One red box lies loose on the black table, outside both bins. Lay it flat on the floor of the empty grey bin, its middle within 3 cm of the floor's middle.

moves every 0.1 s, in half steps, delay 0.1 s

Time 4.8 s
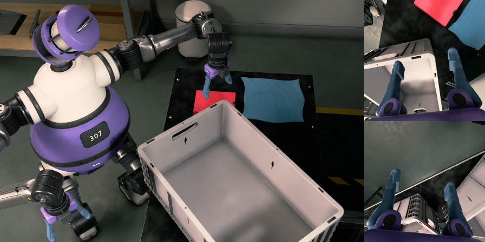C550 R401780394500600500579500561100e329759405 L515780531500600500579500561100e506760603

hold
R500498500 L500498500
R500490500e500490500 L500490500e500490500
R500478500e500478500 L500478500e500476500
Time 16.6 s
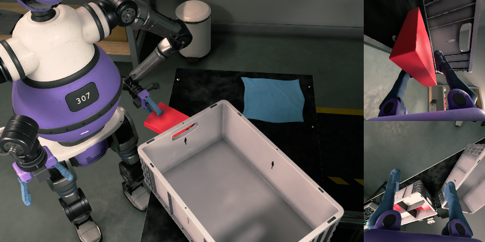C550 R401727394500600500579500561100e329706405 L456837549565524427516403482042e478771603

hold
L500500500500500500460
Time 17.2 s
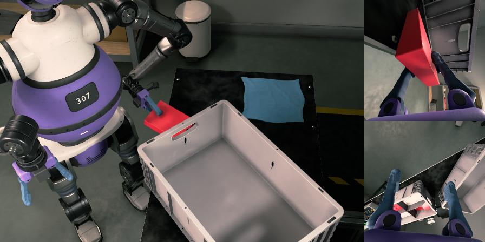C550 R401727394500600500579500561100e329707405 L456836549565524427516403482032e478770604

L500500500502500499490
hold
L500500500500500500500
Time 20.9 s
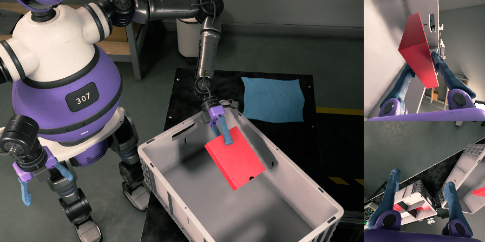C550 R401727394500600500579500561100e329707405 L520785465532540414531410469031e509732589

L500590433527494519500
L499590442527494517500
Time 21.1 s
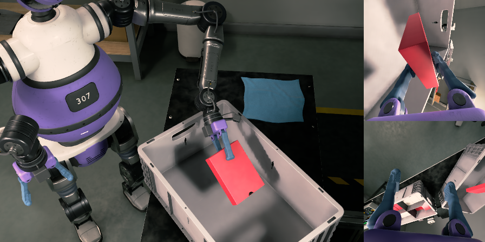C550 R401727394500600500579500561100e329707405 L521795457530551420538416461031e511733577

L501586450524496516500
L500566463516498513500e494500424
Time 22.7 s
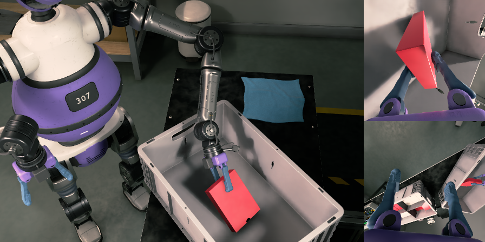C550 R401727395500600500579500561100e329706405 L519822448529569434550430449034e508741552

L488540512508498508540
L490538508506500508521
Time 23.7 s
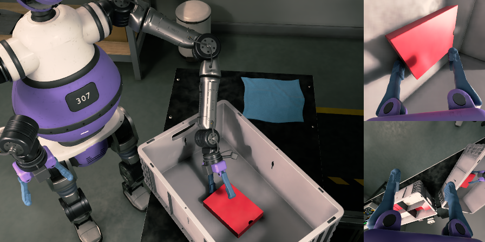C550 R401727394500600500579500561100e329706405 L517835451523576439555438444100e506744547

L476504521514502513500
L475488523514502513500e513448486
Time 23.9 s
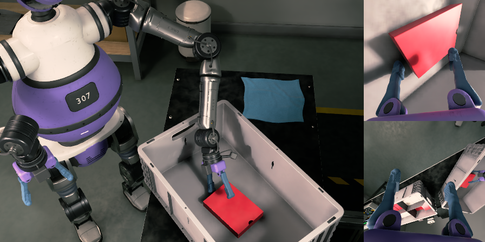C550 R401727394500600500579500561100e329706405 L515836452520579442558443442100e506743547

L479468522513500514500
L487436516508498510500
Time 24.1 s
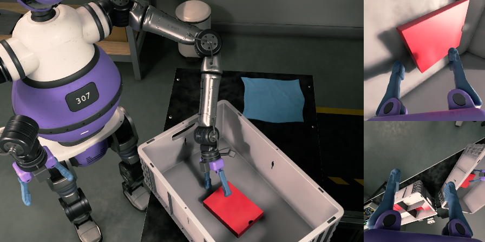C550 R401727394500600500579500561100e329706405 L512834455516583446560448439100e507737545

L491412510507500506500
L492400506506500504500
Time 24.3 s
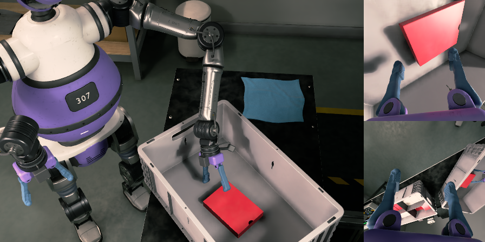C550 R401727394500600500579500561100e329706405 L511826456514584448562452438100e509731546

L493396505506500504500
Re500502500 L493394505504500505500e510426524
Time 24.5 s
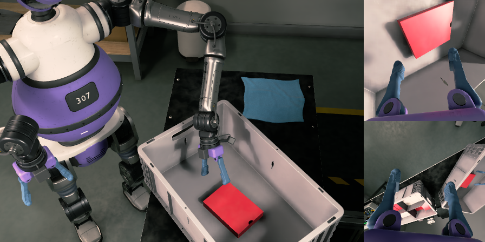C550 R401727394500600500579500561100e329706405 L510815457513586450562454437100e511723549

L494394507504500505500
L494396507504500505500
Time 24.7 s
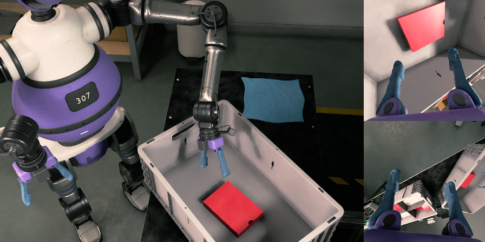C550 R401727394500600500579500561100e329706405 L510803458511586451563456436100e513715551

L493400505504502505500
L494420502503502503500
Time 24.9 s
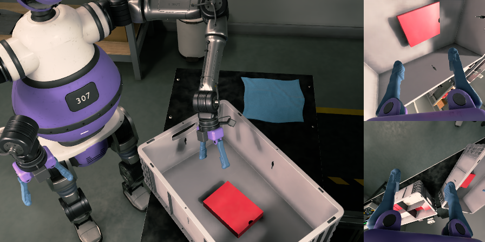C550 R401727394500600500579500561100e329707405 L509792458510587452564458436100e513709555

L496444502503500503500e498470512
L498470501
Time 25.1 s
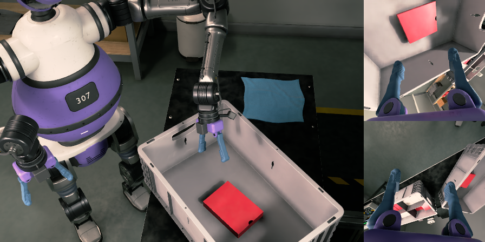C550 R401727395500600500579500561100e329707405 L508784459509588453564459435100e513704557

hold
hold
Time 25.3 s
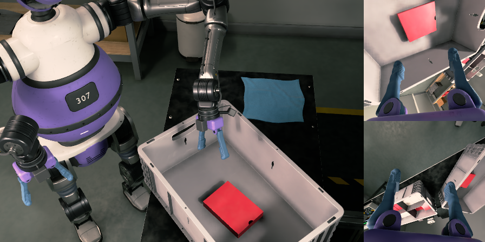C550 R401727394500600500579500561100e329707405 L508782459508588454564460435100e513702558

hold
hold
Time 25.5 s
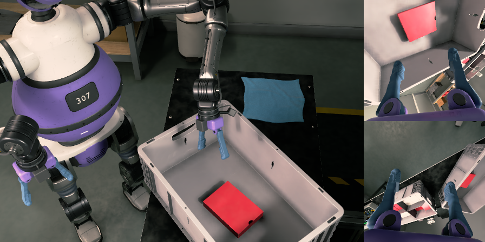C550 R401727394500600500579500561100e329707405 L508782459508588454564460435100e513702558

hold
hold
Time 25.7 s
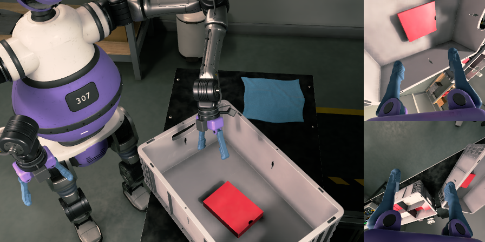C550 R401727394500600500579500561100e329707405 L508782459508588454564460435100e513702558

hold
hold
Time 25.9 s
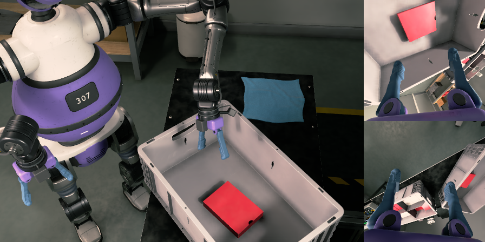C550 R401727394500600500579500561100e329707405 L508782459508588454564460435100e513702558

hold
hold
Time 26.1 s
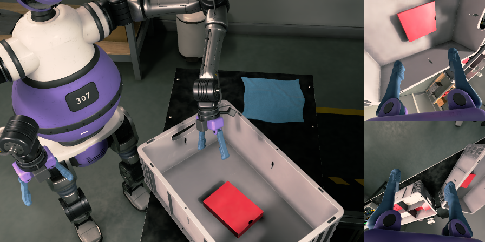C550 R401727394500600500579500561100e329707405 L508782459508588454564460435100e513702558

done
